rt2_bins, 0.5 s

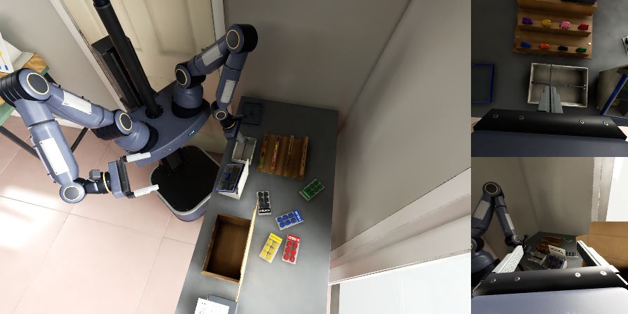R 385 -220 393, 39 91 -16, 90 -41 -12, 110. L 357 223 69, 36 22 -91, 52 -85 0, 1. Base. Camera 869 -263 1131, -38 32 -87, 70 71 -4

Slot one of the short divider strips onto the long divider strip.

0 128 128 128 128 128 128 0 130 129 118 128 128 128 255 128 128 128
